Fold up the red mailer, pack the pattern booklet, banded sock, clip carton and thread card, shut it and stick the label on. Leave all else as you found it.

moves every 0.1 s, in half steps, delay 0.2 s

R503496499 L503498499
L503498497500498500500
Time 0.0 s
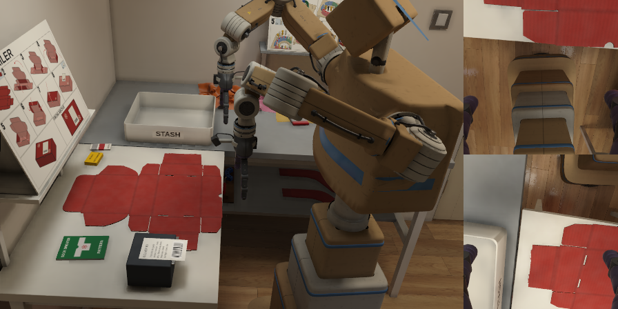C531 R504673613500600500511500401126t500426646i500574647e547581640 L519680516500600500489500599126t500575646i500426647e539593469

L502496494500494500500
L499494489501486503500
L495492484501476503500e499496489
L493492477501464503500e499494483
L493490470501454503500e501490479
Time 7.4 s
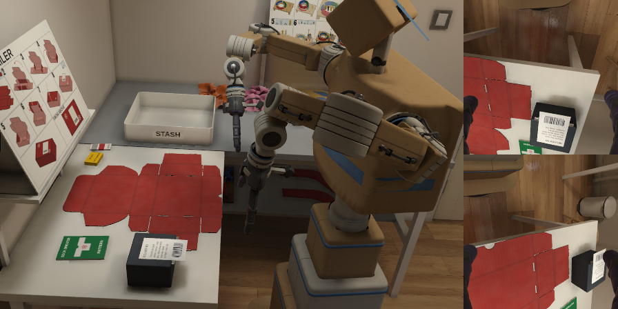C531 R516672550508583444494444417126t500426646i500574647e533613639 L520669472484598515511517402126t500575646i500426647e556583416

R492492510526494517500e492430453
R489492515524496516500e499436458
R487490519522498516500e504442463
R487490521521500513500e505450466
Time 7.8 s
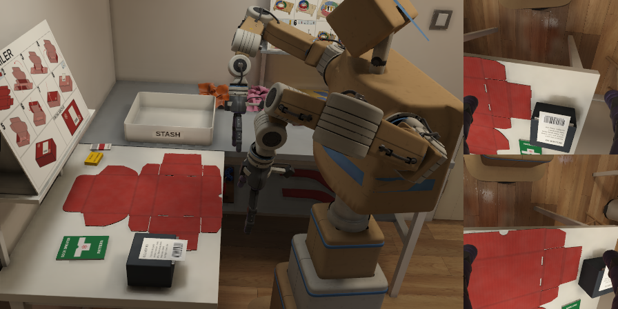C531 R515671550501593462507462408126t500426646i500574647e529597629 L520669472484598515511517402126t500575646i500426647e556583416

R487488519517500512500e506458470
R489490515513500511500e506468477
R492492512510500508500e504476480
R497494509507500504500
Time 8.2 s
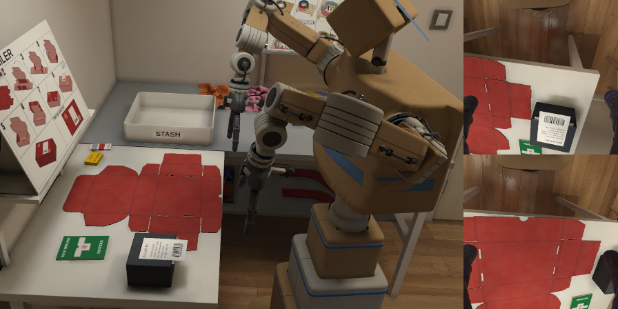C531 R511669555491597477511478403126t500426646i500574647e531585621 L520668472484597516511517402126t500575646i500426647e556583416

hold
hold
hold
hold
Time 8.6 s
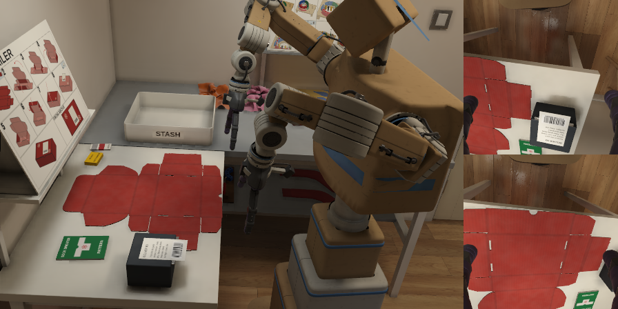C531 R510669557489597481511482402126t500426646i500574647e531583620 L520669472484597516511517402126t500575646i500426647e556583416

hold
R504496501
R504494501
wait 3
R503504499e492522499 L502504501e493524496
R503518499e480560504 L502518501e483562488
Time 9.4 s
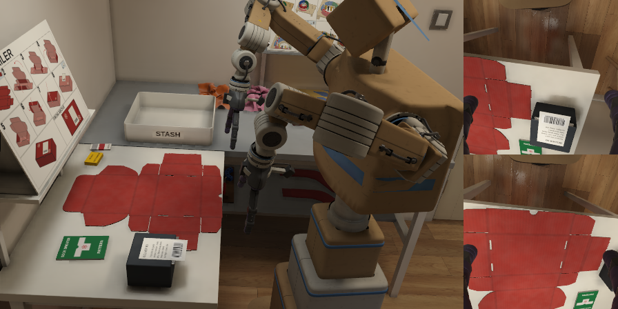C531 R510668557489597481511482402126t500426646i500574647e532583620 L520669472484597516511517402126t500575646i500426647e556583416

R502536501e473592506 L503536499e475594486
R502546501e472602503 L503546499e474602489
R502546501e475596498 L503546499e477594494
R502536501e482576496 L504536501e484576499
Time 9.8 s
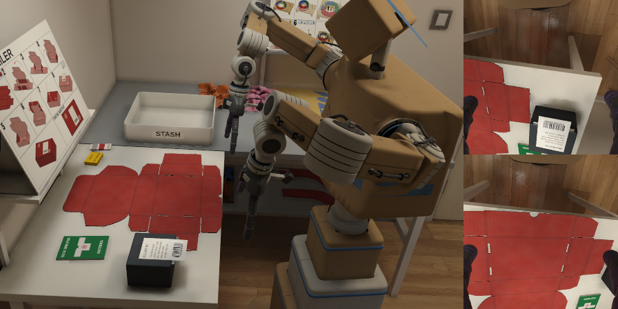C531 R510674557489598481511482402126t500426646i500574647e529593621 L520674472484597516511518402126t500575646i500426647e553593414

R504532501e487570494 L504532501e485570501
R504524501e491554495 L504524501e491556503
Re497530495 L502510501e495530503
hold
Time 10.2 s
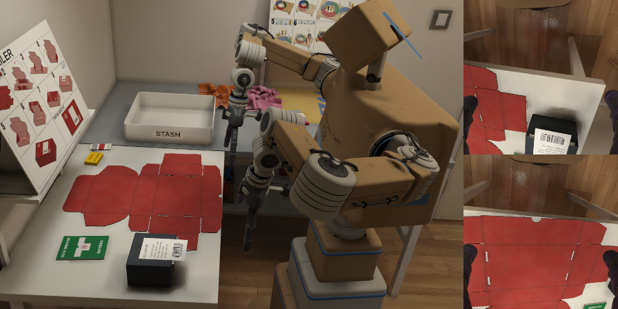C531 R510683557489597481511482402126t500426646i500574647e524613622 L520683472484597516511518402126t500575646i500426647e549613412

hold
R503498499502500501500
hold
hold
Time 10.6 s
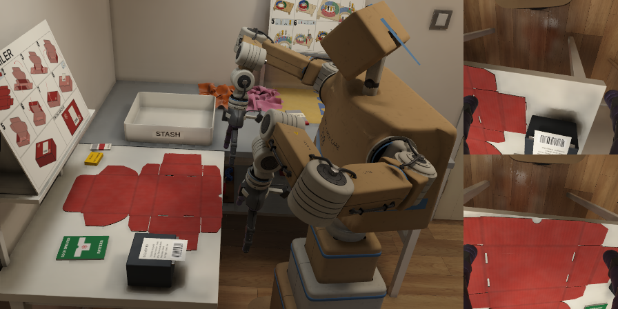C531 R510683557489598481511483402126t500426646i500574647e524614621 L520683472484597516511517402126t500575646i500426647e549614413

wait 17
Rt500507500i500493500 Lt500493500i500507500
R504498501499502502500t500512500i500488500e503492499 Lt500488500i500512500e503490503
Rt500511500i500489500 Lt500489500i500512500
Rt500509499i500490499 Lt500491500i500511500
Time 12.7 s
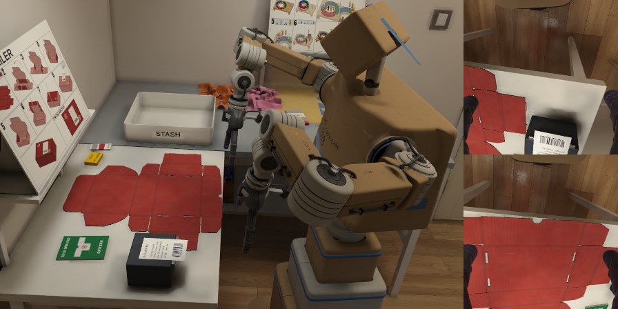C531 R510683557488598482511483402124t500429646i500570647e524613621 L520683472484597516511517402124t500571646i500430647e549613413

R503496499500500500500t500507500i500489500 Lt500493500i500511500
Rt500506500i500489500 L502498501i500511500
Rt500506500i500488500 Lt500495500i500511500
Rt500506500i500489498 Lt500494500i500511498
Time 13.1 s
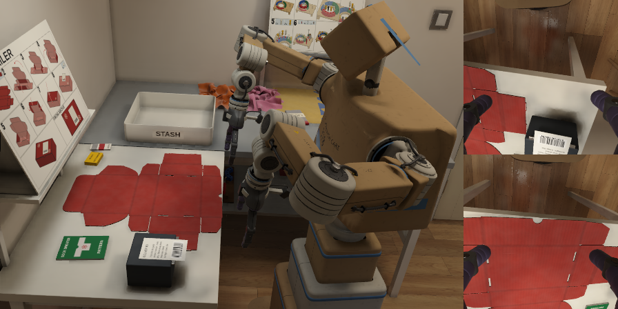C531 R510683557488598482511483402097t500442646i500556647e525613621 L520683472484597516511517402097t500558646i500445647e549613413

Rt500507500i500489494 Lt500492500i500511494
R502498501t500508500i500488488 L501496503t500492499i500512488
Rt500508499i500488486 Lt500492499i500512486
Rt500508495i500489489 Lt500492495i500511489
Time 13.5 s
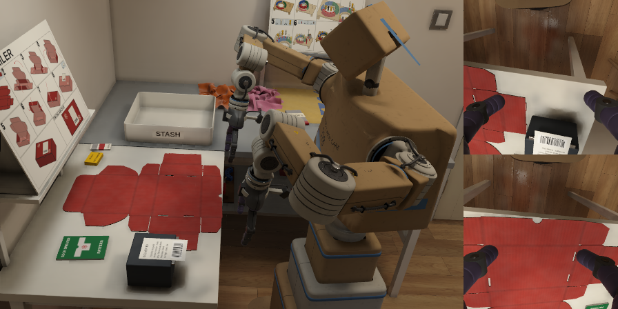C531 R510683557488598482511483402075t500450646i500541643e525613621 L520683472484597516511517402075t500550646i500459643e549613413

Rt500508492i500497495 Lt500492492i500504494
Rt500509489i500497498 Lt500492490i500503498
Rt500511488 Lt500488488i500502500
Rt500509492i500499499 Lt500490493i500501500 B501499500
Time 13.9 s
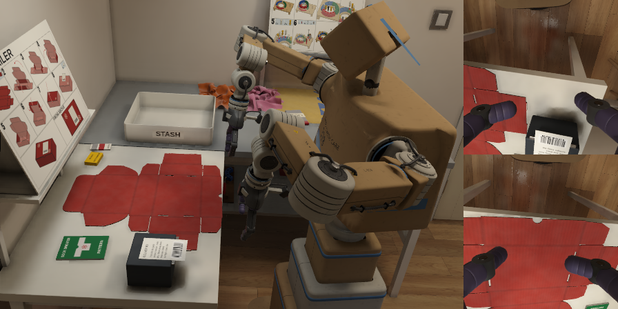C531 R510683557488598482511483402053t500460640i500530631e525613621 L520683472484597516511517402053t500540640i500470631e549613413

Rt500504501i500494498 Lt500494501i500509497 B507494498
Rt500493506i500499500 Lt500505504i500501500 B515487495
Rt500498501 Lt500502498 B523480493
Rt500502495 Lt500499495 B531473491
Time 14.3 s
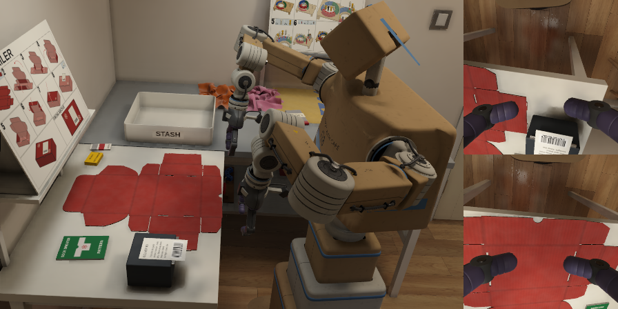C531 R509683558487598482510483402040t500470633i500527630e522613624 L518683474484597516511518402038t500530634i500475629e545613416

Rt500506494 B536468489
Lt500497498 B539465488
L506496500500500500500i500499500 B540463488
Rt500501500 L504498501 B539465488
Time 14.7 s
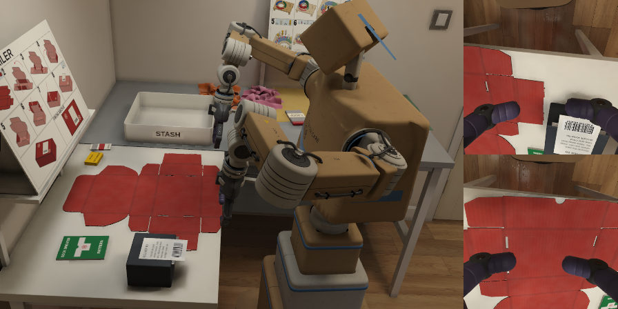C531 R495683571487598482507483402040t500470630i500527630e509613637 L501683487485597516508517402041t500530630i500473630e526613428

B537467488
B531473490
B523479493
B515487496
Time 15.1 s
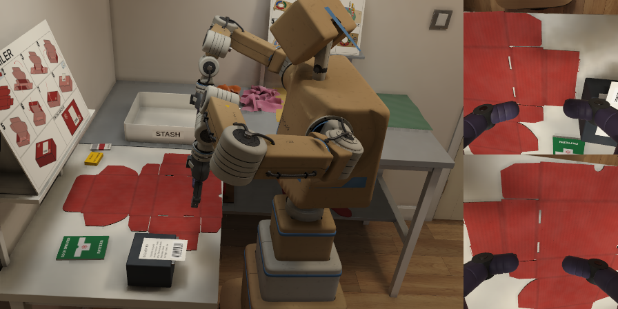C531 R479683588487598482504483402039t500472630i500527630e497613652 L483683503485598517505517402040t500529630i500472631e507613443

hold
hold
hold
hold
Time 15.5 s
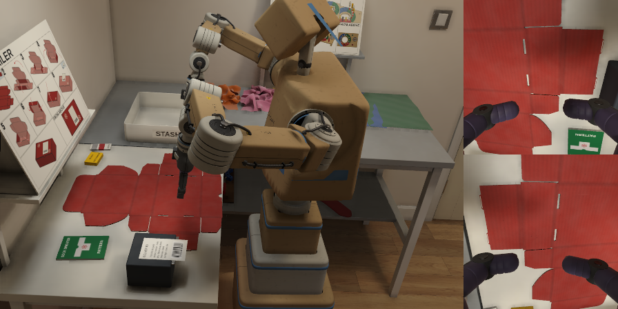C531 R474683593486597482503483402039t500472630i500527630e494613656 L477683508486598517504517402040t500529630i500472631e502613446

L499498502
hold
hold
R498502499 L498502499
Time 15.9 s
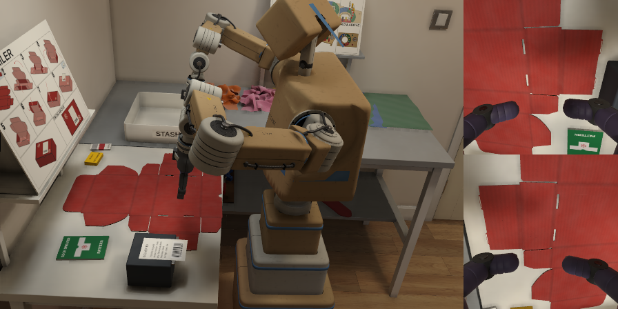C531 R474683592486598483503483402039t500472630i500528630e494613656 L477683508486598517504517402040t500529630i500472631e502613446

R473524498499500496500e495500490 L475524498501500496500e497498509
R444546496501498492500e490496478 L450548498501502492500e489496520
R427556497501498492500e485498468 L434558497501502492500e484498530
R423560496500498494500e480514460 L430562496500500494500e475514536
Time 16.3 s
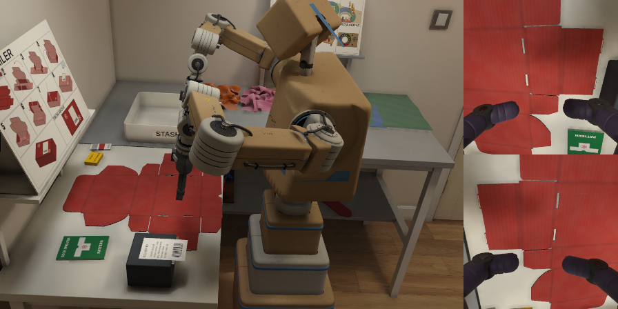C531 R471687592489598483503483402039t500472630i500528630e493613653 L474687507488598517504518402040t500529630i500472631e501612448

R425562496500498494500e475528454 L432562495500500494500e472530539
R427562497498496493500 L434562495500500494500
R428562495498498493500 L434562495500502494500
R434564497500498494500 L440564497502502494500
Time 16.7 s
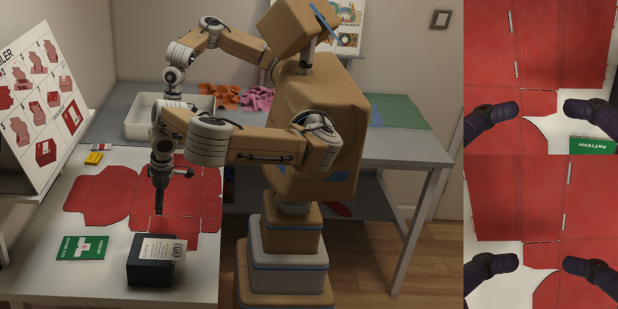C531 R455700591496598483504483402039t500472630i500528630e488617644 L460700507495598517504517402040t500529630i500472631e496617456

R453574497 L458574499501500496500
R474580496500500500500 L479580501
R492566497 L493564502
R501540498 L500540500
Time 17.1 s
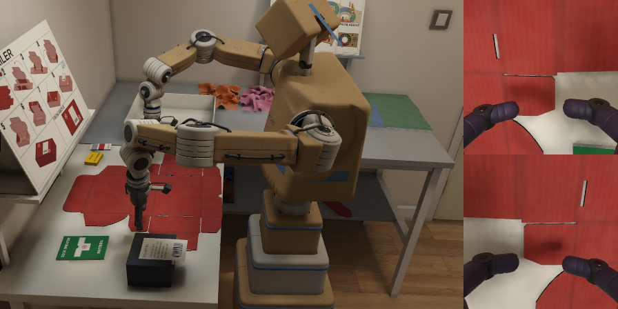C531 R442715590501598483504483402039t500472630i500528630e484628632 L448715506500598517505517402040t500529630i500472631e491627466

R502516501 L502516501
L504510501t500501502
hold
Rt500498503 Lt500501503
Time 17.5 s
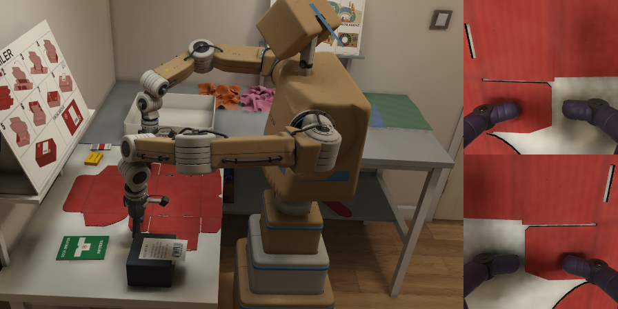C531 R441721590500599483504483402038t500473628i500528630e484631631 L448721506499599517505517402039t500528628i500472631e491630467

L503508503t500502504
R504502495t500497504 L503502505
R505496491 L503496509t500502504
R504496487t500497504 L504496514t500502504
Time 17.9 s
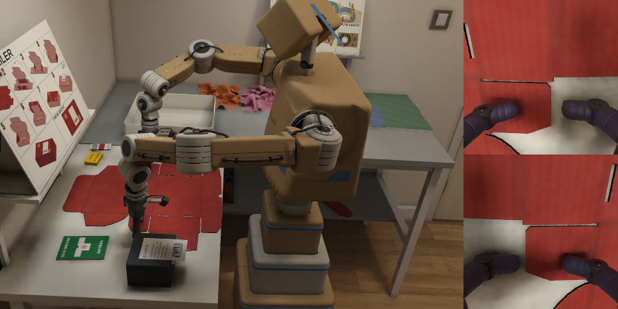C531 R441721590500599484504484401038t500473628i500528630e484631630 L448721506499599516505516401039t500527628i500472631e491630468

R506500483 L503498518
R505500485498498499500 L503500516
R506500489 L504500512
R505496491t500500501 L506496508
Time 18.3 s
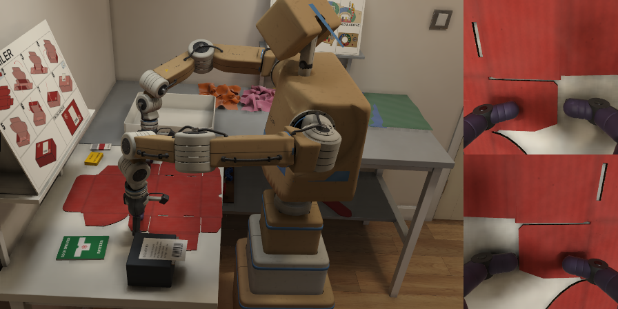C531 R441721588500599483504483401041t500470631i500528630e484630629 L447721508499599516505516401041t500529631i500472631e490630469

R506488494 L506488506
R506480496t500502500 L504480506t500499500
R506472496t500504499 L504472506t500497499
R505466491t500504498 L503466509t500496498
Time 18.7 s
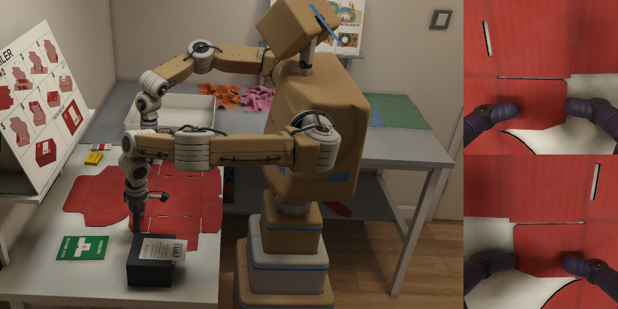C531 R441719587501599483504483402043t500468633i500528630e484629629 L447720510499599517505517402043t500531633i500472631e491629469

R505464485t500505497 L503464516t500496497
R506460477 L503460524t500495497
R506460468t500506497 L504458533t500494497
R507462458t500507498 L503462541t500493497
